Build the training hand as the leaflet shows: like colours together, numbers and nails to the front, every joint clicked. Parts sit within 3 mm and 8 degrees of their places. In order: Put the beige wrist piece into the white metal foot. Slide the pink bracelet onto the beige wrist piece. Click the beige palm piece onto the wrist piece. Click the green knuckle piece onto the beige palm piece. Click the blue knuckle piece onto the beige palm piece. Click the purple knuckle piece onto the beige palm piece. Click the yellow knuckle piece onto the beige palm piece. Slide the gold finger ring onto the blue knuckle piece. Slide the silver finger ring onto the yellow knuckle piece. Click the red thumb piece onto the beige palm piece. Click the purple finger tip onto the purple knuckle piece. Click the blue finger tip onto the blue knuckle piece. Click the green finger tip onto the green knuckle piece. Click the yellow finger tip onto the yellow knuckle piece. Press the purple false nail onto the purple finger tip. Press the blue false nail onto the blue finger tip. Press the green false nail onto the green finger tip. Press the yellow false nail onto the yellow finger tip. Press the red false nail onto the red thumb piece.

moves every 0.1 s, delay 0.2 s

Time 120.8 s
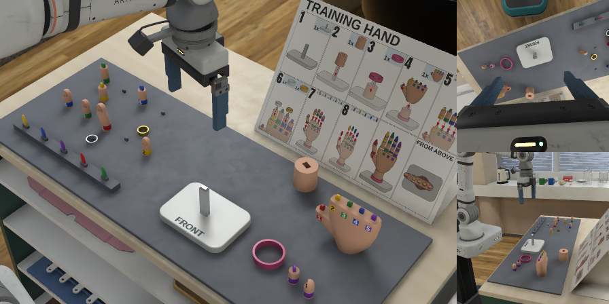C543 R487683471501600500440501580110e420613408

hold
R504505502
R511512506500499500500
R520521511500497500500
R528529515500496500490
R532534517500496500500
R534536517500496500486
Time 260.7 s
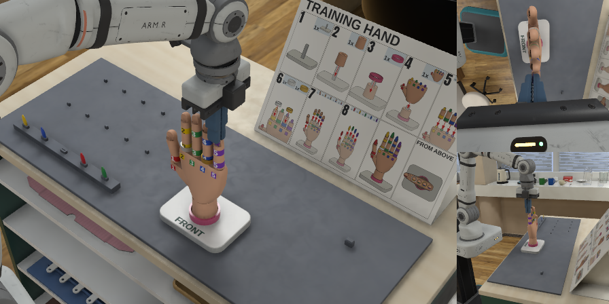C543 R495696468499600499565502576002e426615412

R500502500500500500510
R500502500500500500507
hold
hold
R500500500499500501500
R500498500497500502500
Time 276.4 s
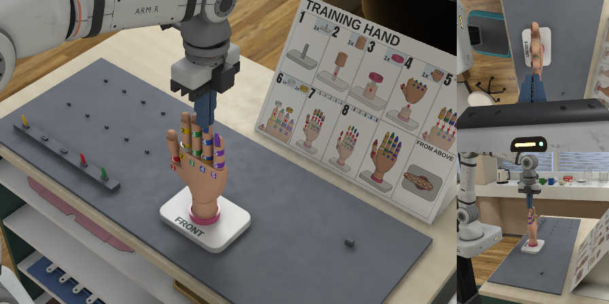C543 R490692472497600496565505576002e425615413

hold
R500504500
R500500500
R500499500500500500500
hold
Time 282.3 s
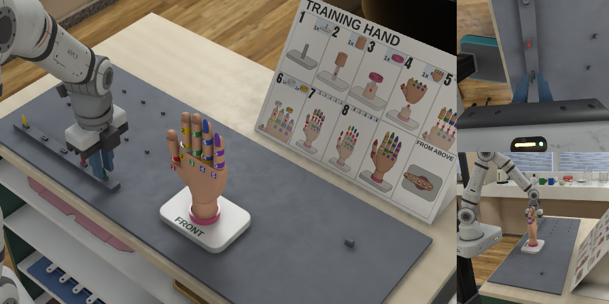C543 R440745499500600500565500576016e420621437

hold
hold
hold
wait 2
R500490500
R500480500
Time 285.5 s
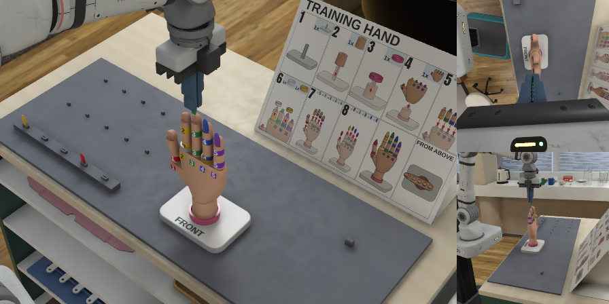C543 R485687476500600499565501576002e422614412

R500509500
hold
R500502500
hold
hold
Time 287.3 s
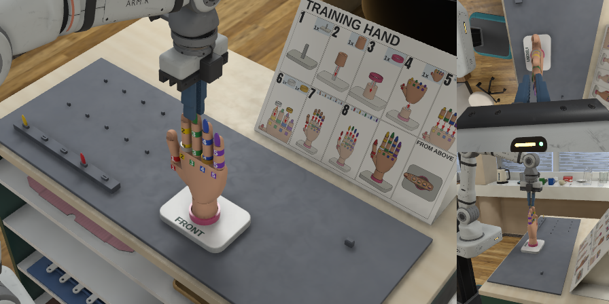C543 R486690476497600495564505576010e424615414

hold
hold
hold
R500501500
R500504500
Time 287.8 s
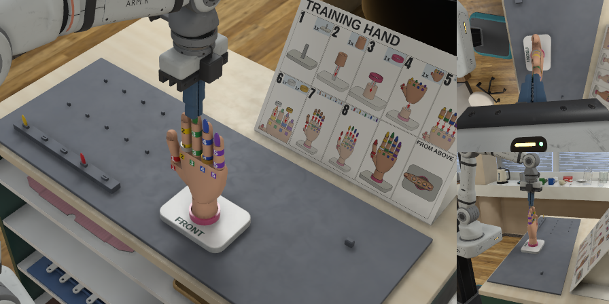C543 R485690476497600495564506576002e424615414

R500506500
R500509500
R501510500
hold
R501509501
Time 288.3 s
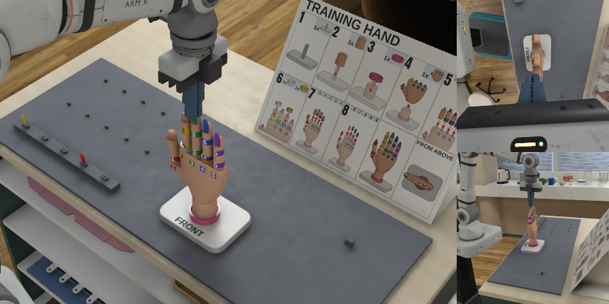C543 R485691476497600496565505576002e424615414

hold
hold
R500504500
R500500500
R500499500
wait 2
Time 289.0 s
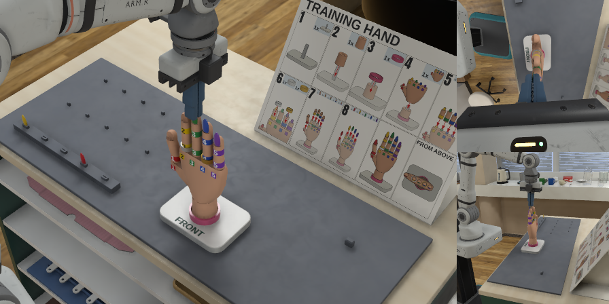C543 R485691476497600495565505576002e424615414

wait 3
R500498500
hold
hold
R500499500500500500511
R500500500
R500501500
hold
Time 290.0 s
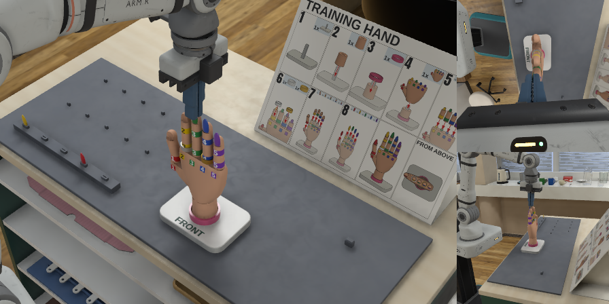C543 R485690476497600495564506576010e424615414

hold
hold
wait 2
R499490500
R497481501
R490482506501500499500
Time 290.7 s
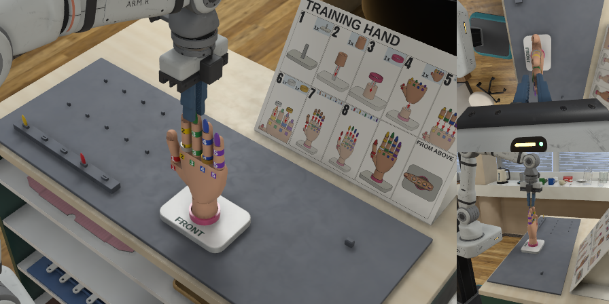C543 R485691476497600495564506576013e424615414

R483491512
R473504519
R466516523
R463522526
R461523526501500500500
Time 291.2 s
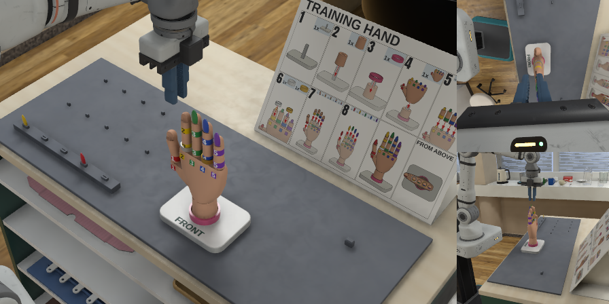C543 R474688484498600496565504576013e420614413

R461524527
R461523527
R461523527501501500500
R461523527
R461523526501500500500
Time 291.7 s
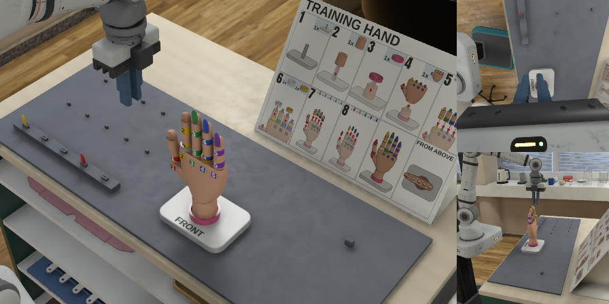C543 R456699497498600497565504576013e418615418

R461523527501500500500
R461524527501500500500
R461523527501500500500
R461523527
R461523527501500500503
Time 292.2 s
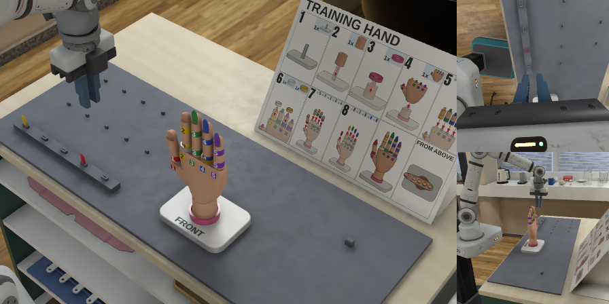C543 R435712511499600498565502576013e416617428

R461523527
R461523527502500500500
R461523526
R461523527501500500500
R463522526
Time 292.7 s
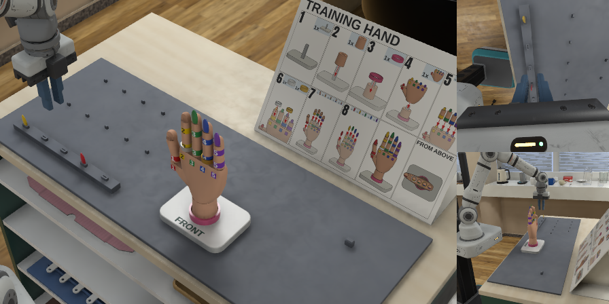C543 R412725527500600499565501576016e409624445

R466521524501500500500
R473516518
R481511512
R491505507
hold
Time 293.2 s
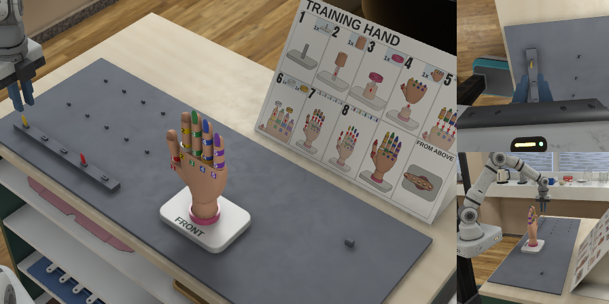C543 R396735538500600500565500576016e403631456

R500499500
hold
R500501500
R500507500
R500513499
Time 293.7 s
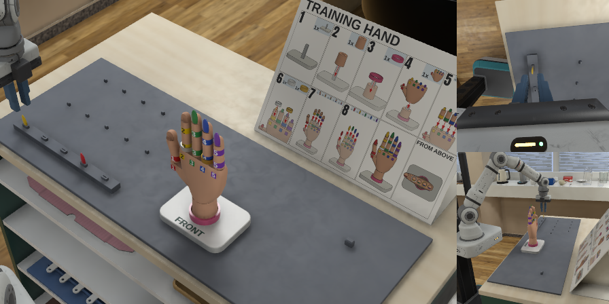C543 R395736539500600500565500576016e402633458

R500516500
R500516500
R500514499
R500510499
R500505500
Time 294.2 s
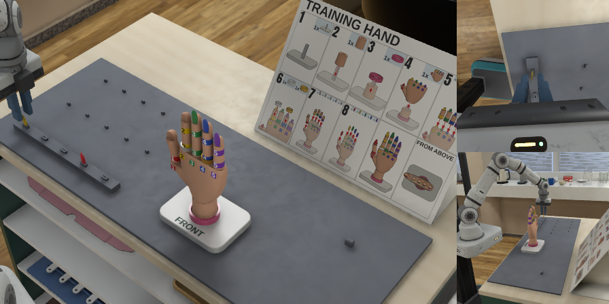C543 R395743539500600500565500576016e402635461

hold
hold
R500500500500500500484
hold
hold
hold
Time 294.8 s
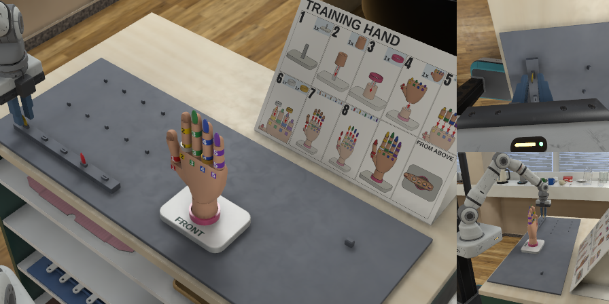C543 R395745539500600500565500576014e402636462

hold
hold
hold
hold
R500490500
R501478500
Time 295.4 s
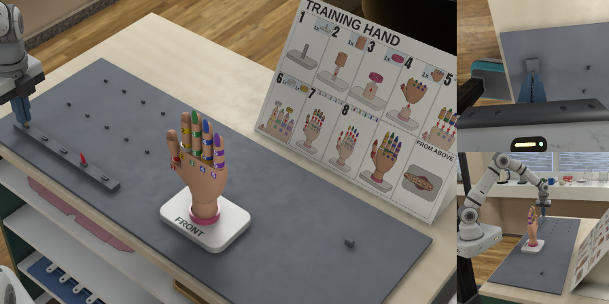C543 R395745539500600500565500576002e402636462

R503466498
R508461494
R519461486
R531464479
R538470474
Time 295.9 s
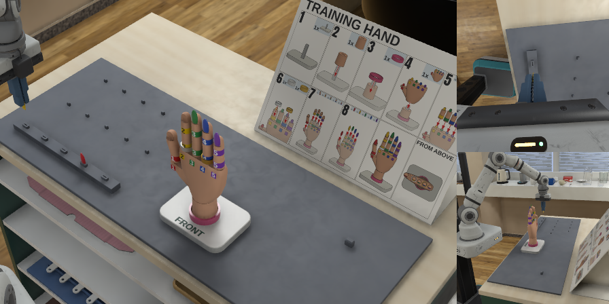C543 R399728536500600500565500576002e404629453

R541475473
R542477471
R543477471
R543477471499499500500
R543477472
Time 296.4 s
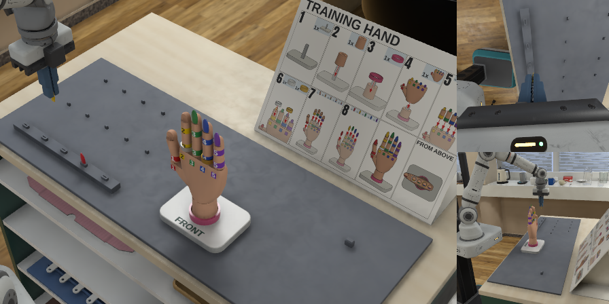C543 R421714521500600501565500576002e412620436

R543477472
R542477471
R542477471
R543477472
R543477472
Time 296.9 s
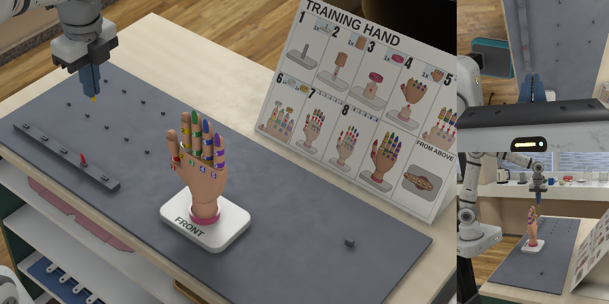C543 R441703507499600500564501576002e416616424

R543477472
R543477472
R543478471
R542482471499499500500
R541487473
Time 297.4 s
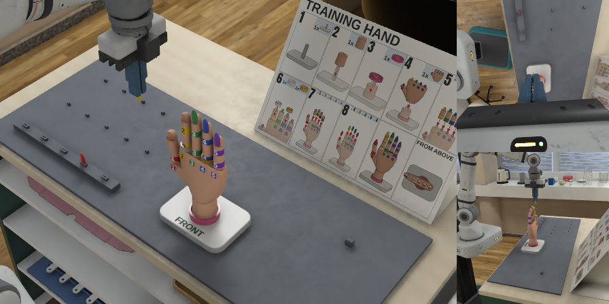C543 R464691492499600500564501576002e418614415

R534493479
R524497485499500499500
R511499492
hold
R500500500
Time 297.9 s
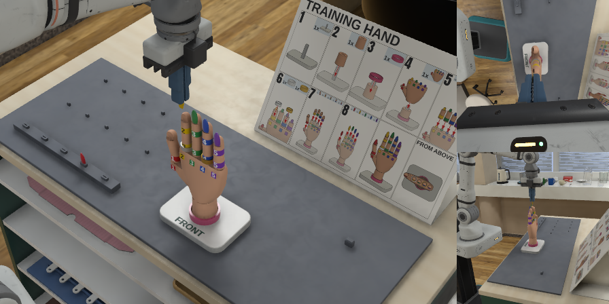C543 R481686480499600499564501577002e421614412

hold
hold
hold
R500500501
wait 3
R500507500
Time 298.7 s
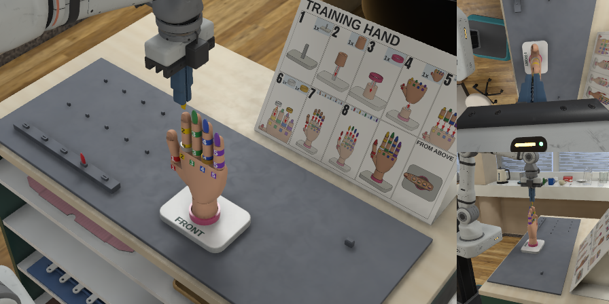C543 R481686480500600498564501577002e421614412

R499513499
R500514500
R500512500
R500511500
R500509500
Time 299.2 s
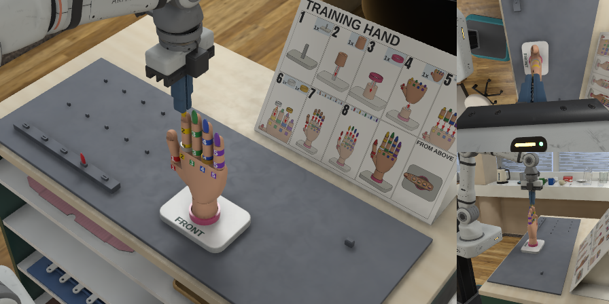C543 R481691480500600498564501577002e422614413

R500505500
R500502500
hold
hold
R500502500500500500510
R500502500500500500507
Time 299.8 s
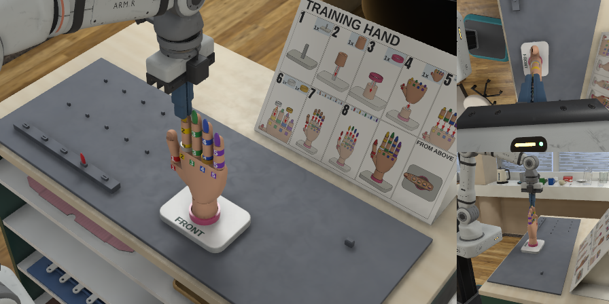C543 R481693480500600499564501577002e422614413

hold
hold
R500501500499500502500
R500498500497500503500
R500497501496500503500
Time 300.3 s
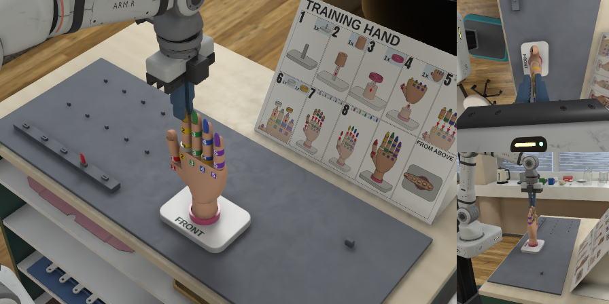C543 R481693480500600499564501577008e422614413

hold
hold
R500500499
R500500500500500500492
R500500500
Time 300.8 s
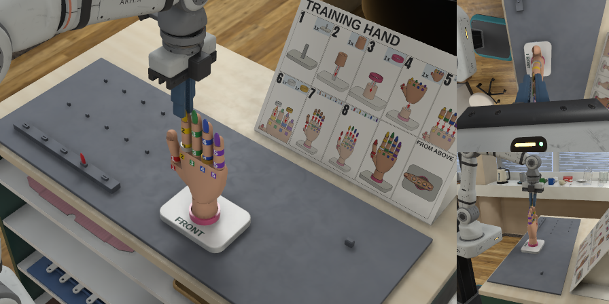C543 R481693480497600495564506577008e424615415

hold
hold
hold
hold
R500501500
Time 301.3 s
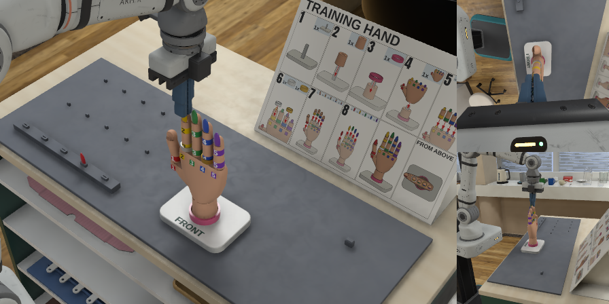C543 R481693480497600495564506577002e424615415

R500504500
R500506500
R501509500
R501510500500500500500
hold
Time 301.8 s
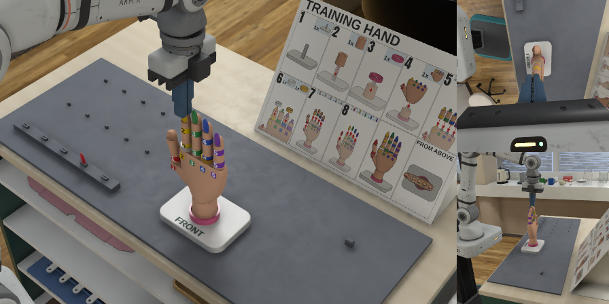C543 R481693480497600495564506577002e424615415

hold
R500504501
R500500500
R500499500
hold
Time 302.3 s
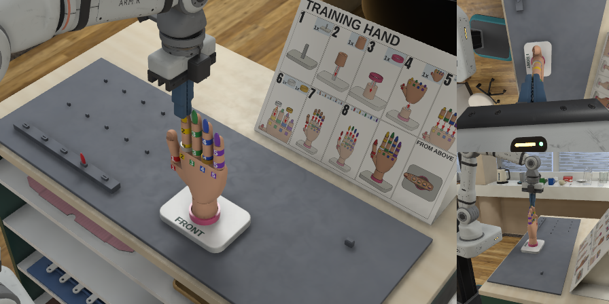C543 R481693480497600495564506577002e424615415

hold
R500500500500500500511
R500501500
hold
hold
hold
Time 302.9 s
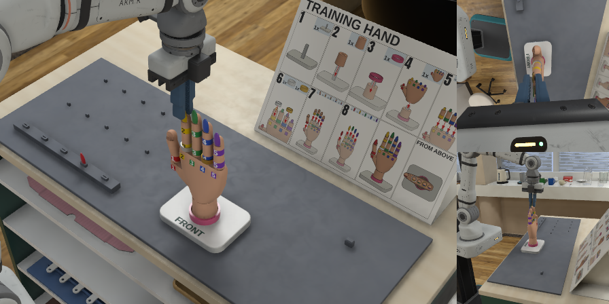C543 R481693480497600495564506577013e423615415

R500501500
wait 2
R500490501
R498482502
R491485504501500499500
R484496508
R477512513
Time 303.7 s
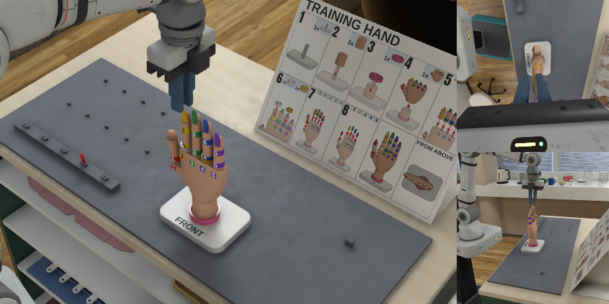C543 R479688481497600495564505577013e422614414

R471526517
R466533519501500500500
R464535519502501499500
R464535519
R464535520501500500503
